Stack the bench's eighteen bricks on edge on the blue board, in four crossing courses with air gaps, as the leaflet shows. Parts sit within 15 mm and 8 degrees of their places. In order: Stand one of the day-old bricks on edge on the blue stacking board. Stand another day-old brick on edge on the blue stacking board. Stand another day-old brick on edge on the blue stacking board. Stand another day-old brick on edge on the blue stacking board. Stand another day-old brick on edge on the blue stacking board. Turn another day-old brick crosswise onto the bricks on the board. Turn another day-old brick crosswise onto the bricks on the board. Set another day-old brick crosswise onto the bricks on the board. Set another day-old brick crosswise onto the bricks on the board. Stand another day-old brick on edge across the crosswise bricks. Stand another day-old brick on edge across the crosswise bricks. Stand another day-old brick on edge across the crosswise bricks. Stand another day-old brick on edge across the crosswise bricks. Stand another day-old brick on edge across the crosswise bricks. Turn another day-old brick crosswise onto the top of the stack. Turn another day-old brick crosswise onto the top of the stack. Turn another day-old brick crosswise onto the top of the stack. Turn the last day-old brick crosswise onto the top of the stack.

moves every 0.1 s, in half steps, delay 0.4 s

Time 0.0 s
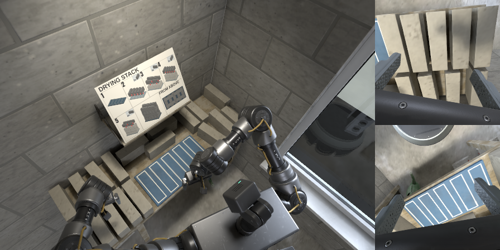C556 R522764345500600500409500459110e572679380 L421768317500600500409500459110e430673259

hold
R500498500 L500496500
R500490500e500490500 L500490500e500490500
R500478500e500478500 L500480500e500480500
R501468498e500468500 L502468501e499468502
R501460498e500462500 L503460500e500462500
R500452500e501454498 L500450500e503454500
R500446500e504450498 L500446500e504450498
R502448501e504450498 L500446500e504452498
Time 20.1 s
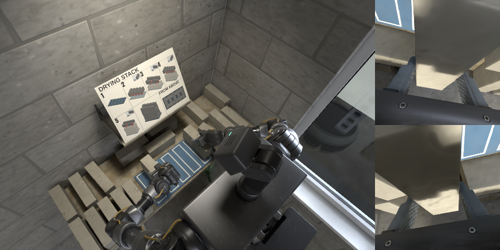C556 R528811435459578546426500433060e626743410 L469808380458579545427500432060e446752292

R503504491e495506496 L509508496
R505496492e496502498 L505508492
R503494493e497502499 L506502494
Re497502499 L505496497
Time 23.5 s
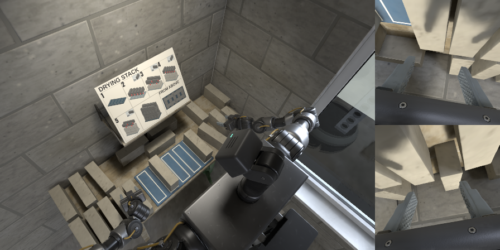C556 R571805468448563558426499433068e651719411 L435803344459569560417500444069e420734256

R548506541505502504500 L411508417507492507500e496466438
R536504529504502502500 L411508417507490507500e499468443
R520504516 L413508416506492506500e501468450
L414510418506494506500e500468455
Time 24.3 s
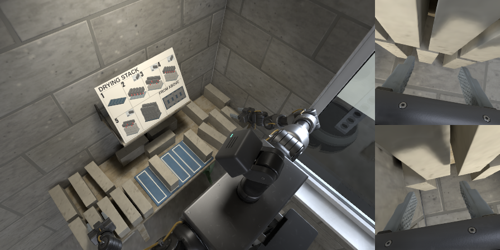C556 R592808487443554562426499433068e652720410 L399806311445558560427500432069e418722230

L482500483501500502500
hold
hold
L500500500
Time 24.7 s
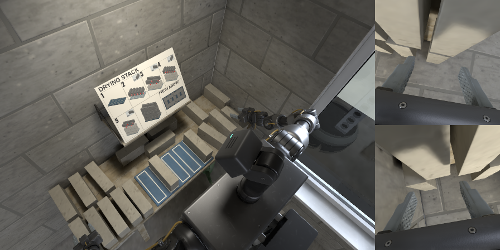C556 R592808487444554562426500433068e652720410 L387808299443555561427500431069e418717225

hold
R500512500 L500510500
R501536502502498499500 L500530500500498500500
R500556500 L500546500
R500562500 L500550500
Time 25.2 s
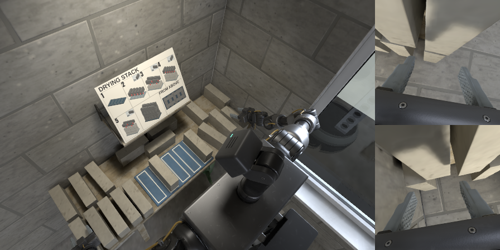C556 R592808487444554562426500433068e652720410 L385808298442554561427500431069e418717224

R500552500 L500542500
R500536500 L502530499
R500520500 L502518499
hold
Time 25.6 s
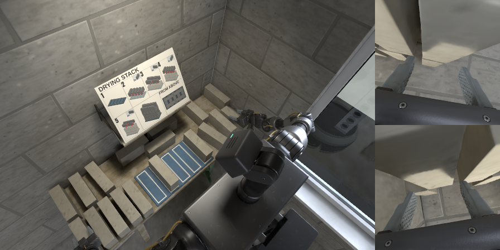C556 R593815487443554562426500432068e649726409 L385814298442554561428500431069e419721226

R500502500
hold
hold
R500500500500500500460 L500502500498500501460
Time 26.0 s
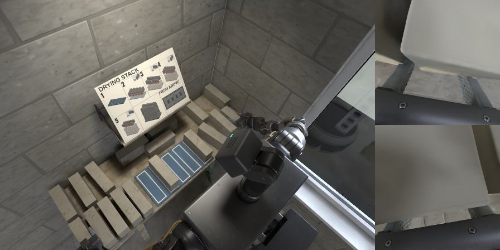C556 R592822487443554562426500432068e643734407 L385820298442554561428500431069e421726228

R500500500500500500460 L500502500498500501460
R500500500500500500460 L500502500498500501460
R500498500500500500460 L500502500498500501460
R498498501500500500490 L502502503500500500490
R498498501500500500490 L501502502500498500490
R498490501500500500490 L501494502500498500490
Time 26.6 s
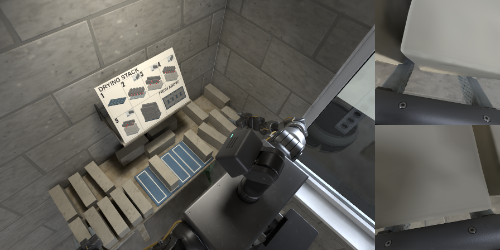C556 R593822487443554562426500433067e643734407 L385819298442554561428500431069e421726228

R498476501 L501478502
R498450501 L502454503e486464485
R500416500 L499422503e480444477
R503384501 L497392499
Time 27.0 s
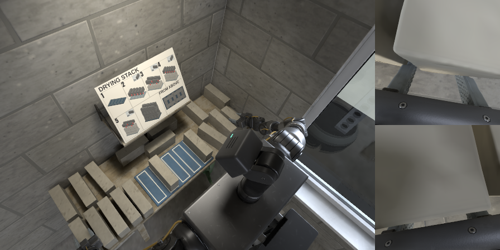C556 R593822487443554562426500433060e643734407 L385820298442554561427499431060e421726228

R504364495 L502370496
R497364492503498505500 L508370502
R491370494 L512380511
R476396482 L525408527
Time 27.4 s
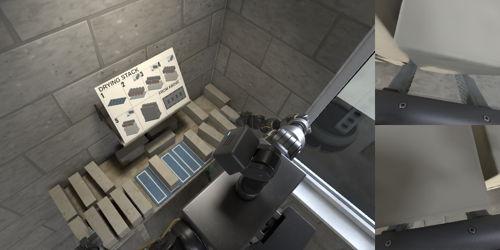C556 R592817487445556561426500433060e648727408 L386815299443557559428499431060e419721226

R457418466 L540430543
R438442447 L560454559e492522531
R422460434 L572470570e492546550
R416472428 L580480577
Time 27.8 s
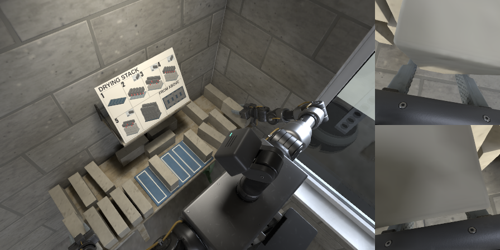C556 R592797485444556561426500433060e657707412 L387795298442557559428499431060e417706217

R412478423e486542497 L583486577
R413478420e481552496 L586488578504504500500
R416480418e478558492 L586488575504508500500
R416480418e472570487 L588486577506510501500
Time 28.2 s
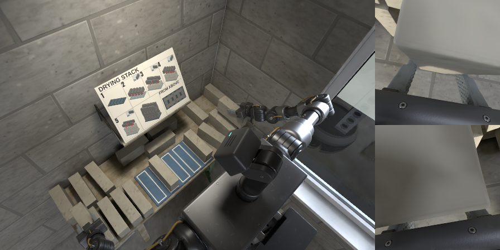C556 R580785476445556562426500433060e659700413 L398786310441556559428498430060e416709221

R415482417e466580484 L589490576503510501500
R415482419e459588481 L588490577503508501500e548586574
R414482418e450596475 L588490577504508500500e572596560
R414482418e442604466 L588490577e600610552
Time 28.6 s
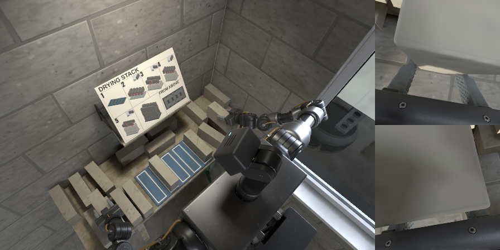C556 R562783462445555562426501433060e656710412 L413786326443556560427499432060e418725235

R415480417e430610455 L587490572e625614553
R414482415e418616439 L587488572503498501500e647608562
R415482417e405616423 L586490571503494501500e661594565
R416488418e397612410 L582496568503492501500e662574562
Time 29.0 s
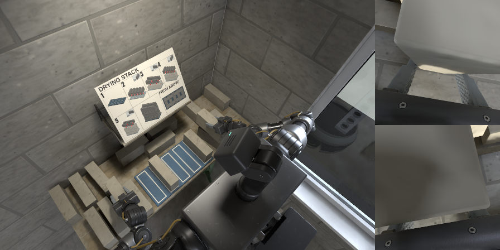C556 R545782447445556562426501433060e648727408 L430786342446555564423499436060e427742250

R421496422500500504500e394596406 L575506561503494501500e647552551
R436514434e417566423 L560524545503496501500e613532524
R452538448e448540445 L545550528504498502500e588522500
R474562467 L529566515e558514486
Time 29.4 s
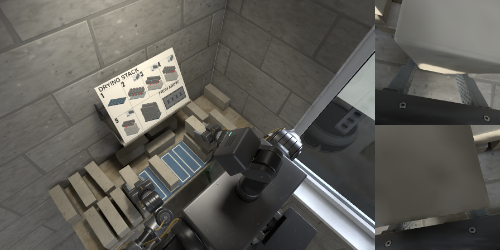C556 R529781434444555562426501433060e633750397 L444787356446556563423499436060e454763262

R489582479 L522568508
R499590487 L519554504
R504582488 L514538500
R506564487 L511524498
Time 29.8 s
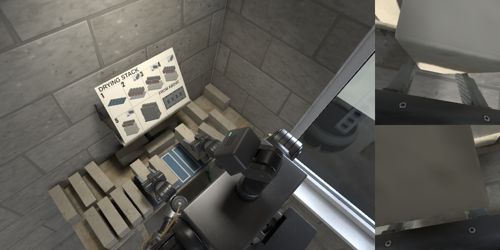C556 R513786420444555562426499433060e615764381 L457795368443555561427500432060e478771268

R506544487 L511516495
R504528488 L512512492
R507518488 L510508493
R508514490 L507504496
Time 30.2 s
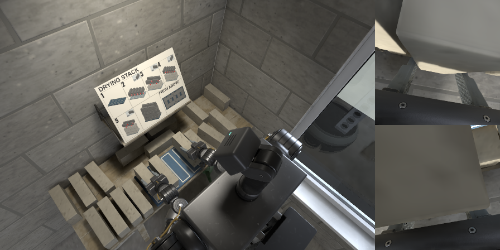C556 R511805418444554562426499433060e615766378 L459809370443555561427499432060e483772267

R506512491 L506504494
R503506493 L507502493501500502500
R503502493
R504498495
